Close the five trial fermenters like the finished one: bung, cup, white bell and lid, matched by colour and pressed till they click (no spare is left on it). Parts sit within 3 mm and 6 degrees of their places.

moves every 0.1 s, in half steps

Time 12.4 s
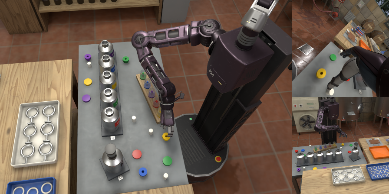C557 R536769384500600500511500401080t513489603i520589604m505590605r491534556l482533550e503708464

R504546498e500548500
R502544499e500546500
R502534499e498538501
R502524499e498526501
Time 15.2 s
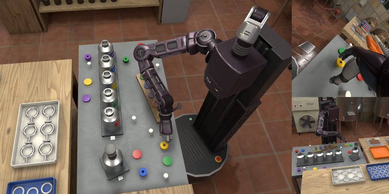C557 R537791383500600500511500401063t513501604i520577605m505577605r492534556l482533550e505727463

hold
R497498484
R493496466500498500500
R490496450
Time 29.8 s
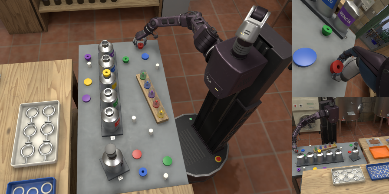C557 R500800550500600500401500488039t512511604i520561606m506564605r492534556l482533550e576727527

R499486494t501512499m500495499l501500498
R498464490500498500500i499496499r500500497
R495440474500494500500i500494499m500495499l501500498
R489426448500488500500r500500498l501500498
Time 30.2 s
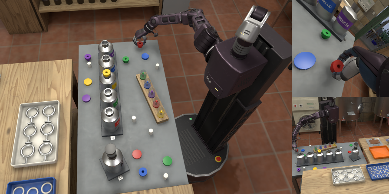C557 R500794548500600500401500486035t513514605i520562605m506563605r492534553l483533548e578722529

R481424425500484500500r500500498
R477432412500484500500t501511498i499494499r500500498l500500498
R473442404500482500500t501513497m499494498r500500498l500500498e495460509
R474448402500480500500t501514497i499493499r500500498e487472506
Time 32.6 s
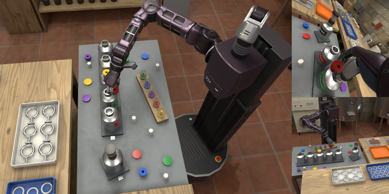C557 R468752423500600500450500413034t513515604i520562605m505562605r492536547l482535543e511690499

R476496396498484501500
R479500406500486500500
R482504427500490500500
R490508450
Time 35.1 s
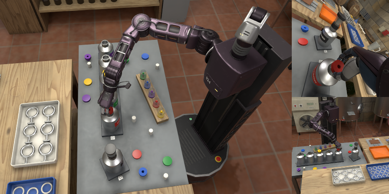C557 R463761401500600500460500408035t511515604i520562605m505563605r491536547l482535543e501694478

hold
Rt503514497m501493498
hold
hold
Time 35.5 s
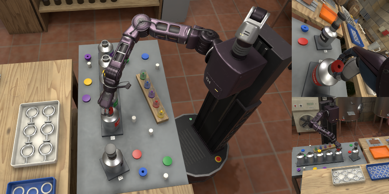C557 R463761401500600500460500408035t512515604i520562605m505563605r491536547l482535543e501694478

Rt501507499i499496499m500496499
Rt499500500i499500500m499500500
Rt500498500i500502500m499502500
Rt500496500i500504500m500504500
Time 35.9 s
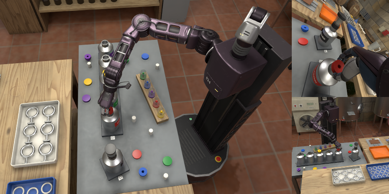C557 R463761401500600500460500408039t511513604i520564605m505565605r491536547l482535543e501694478

Rt501493500i500508500m500507500r500500501l500500501
Rt501495500m500506500r501497503l500499504
Ri500504500m500503500r500499504
R502498499r500498504
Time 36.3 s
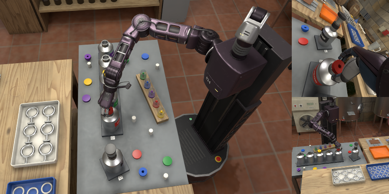C557 R463761402500600500460500408050t512508604i520571605m505571605r492534550l482534546e502694478

R502488499r500500505l501498503
R502468499l501499503
R494466483
R481482458r500500502
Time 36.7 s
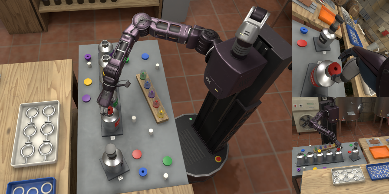C557 R462756400500600500460500408050t512508604i520571605m505571605r492534554l482533549e502693478

R477508451l500500501
R488528468
R498534492500500500500
R503532501
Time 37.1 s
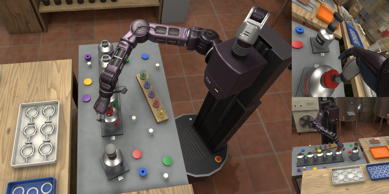C557 R459760394500600500460500408050t512508604i520571605m505571605r492534556l482533550e500696470

R503532503
Rt501500501
Rt503499501
R500528504t504500502
Rt504500502
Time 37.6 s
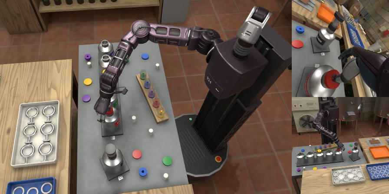C557 R459760394500600501460501408050t511508604i520571605m505571605r492534556l482533550e499696469

R502524504t504493502i500505500m500505501
R502498504t504490501i500507500m500507500e501492511
R505472502497498499500t505489500
R533464485497494499500t505487499
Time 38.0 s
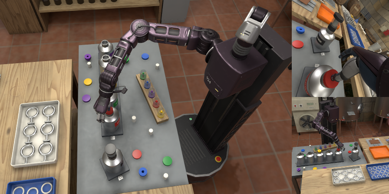C557 R459759394501600501460501408058t513506606i520577605m505577605r492534556l482533550e500694470

R565472465498488501500t504489499
R586492447499484503500t499499499e498478481
R588508437498480501500t497503500
R583520431500478500500t497505500
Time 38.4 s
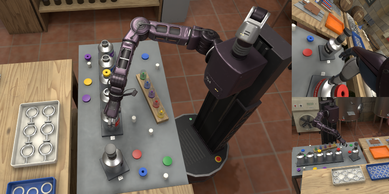C557 R474756385500600500470500404067t514498605i520578605m505578605r492534556l482533550e499690467

R579528428500476500500
R575532424500476500500
R569534422499478498500e498518428
R566540419500480500500
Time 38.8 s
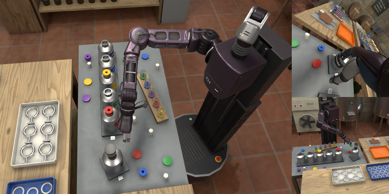C557 R489762369500600500487500401064t513501605i520578605m505578605r492534556l482533550e498694454

R559546418500484500500
R554550416
R547552416498496501500
R541556417e527542415
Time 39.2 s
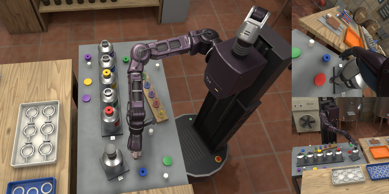C557 R500773352500600500494501400064t513501605i520578605m505578605r492534556l482533550e501702436

R536560420e534546416
R527562430e537552423
R519560445
R510550465
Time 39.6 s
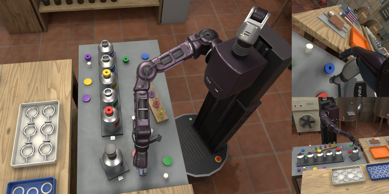C557 R506785338500600500495500400064t513501605i520578605m505578605r492534556l482533550e509712421

R505536482
R502518495
hold
R500500500
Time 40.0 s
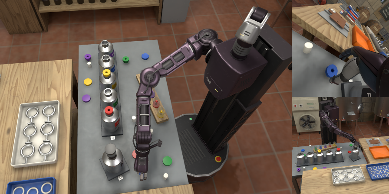C557 R507790336500600500495500400064t513501605i520578605m505578605r492534556l482533550e511716418

hold
hold
hold
R500524500t500504500i500496500m500495500
R498546501
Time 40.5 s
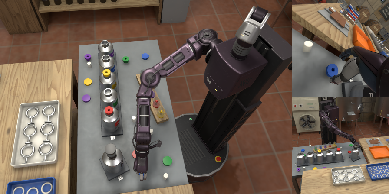C557 R506794336500600500494500400060t513503605i520576605m505576605r492534556l482533550e512717418

R500552500t500504500i500496500m500495500
R500538500t500504500i500495500m500495500
R501522502t500504500m500495500
Rt500504500i500495500m500495500
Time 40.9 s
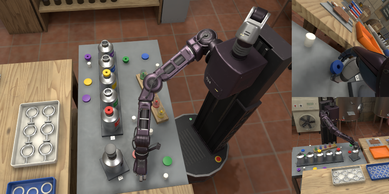C557 R506800336500600500494500400049t513508605i520570605m505569605r492534556l482533550e515724417

Rt499504500i500495500m500495500
Rt499504500i500495500m500495500
Rt500504500i500495500m500495500
Rt500504500i500495500m500495500
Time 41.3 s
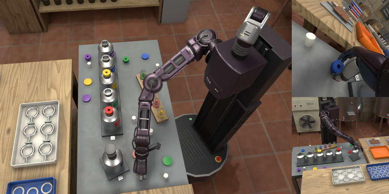C557 R506800336500600500494500400039t513512605i520564605m505563605r492534556l482533550e515724417

Rt500504500i500495500m500495500
Rt500499500i500495500m501500500
Rt500503500i500499500m500499500
Rt501510499i500497499m500497499r500500499l500500499
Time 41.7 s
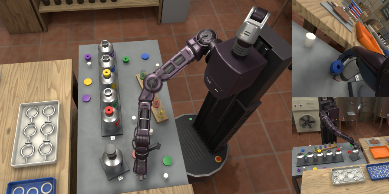C557 R506800336500600500494500400038t512511605i520562606m505562605r492534556l482533550e515724417

Rt501517497i499495498m500494498r500500497l501500498
R503486501t501512498i499495499m500495499
R501462502i499494499m500493498l501500498
R497434512r500500498l500500498e466440522
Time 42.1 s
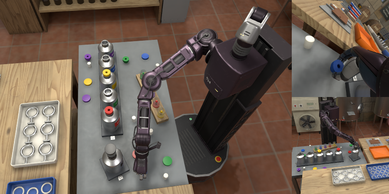C557 R506796336500600500495500400035t513514604i520561605m505562605r492534553l483533548e514722417

R490410531i500493499r500500498e453420542
R485404549t500512498r500500498l500500498e451418560
R479410565t501514498r500500498e455424574
R476420577t501515497i499493498m500493498r500500498l501501498
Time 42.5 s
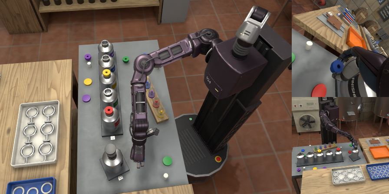C557 R502777347499600500494500400034t513514604i520561605m505561605r492534550l482533545e504706428

R472428588t501516497i499493499r500500498
R472438592r500501498l500501499
R469444596l500501499
R468450598i499492498m499492498
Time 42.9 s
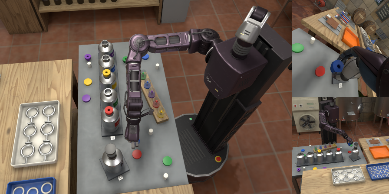C557 R495765366500600499494499400034t513514604i520561605m506561605r492535548l482534544e499696448

R467456601502500499500e500470599
R466462602r499501499l500501499e507476600
R466466602502502499500e513486600
R466470604500504500500e520492601
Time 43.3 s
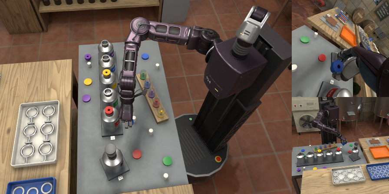C557 R487757387500600500493500400033t512514604i520560605m505561605r491535547l482535543e500692469

R465472605500508500500e526490594
R465474605502512499500
R465476605502514499500
R465480606502514499500
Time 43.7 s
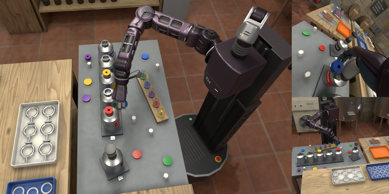C557 R479752409500600500485500401033t512514604i520560605m505561605r491535547l482535543e506691488

R465482606500516500500t501513498i499494499m500494498r500501499
R465484605500518500500t501511499i499495500m500495499
R465486605500518500500e543502559
R465488605502518499500i499495499
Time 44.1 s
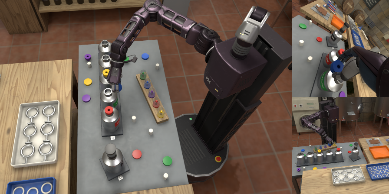C557 R472749431500600499473499404034t513514605i520561606m505561605r491536547l482535543e515692503

R465490605503518501500t501511498
R464492607501520502500
R464496607500520500500
R463496605502518499500
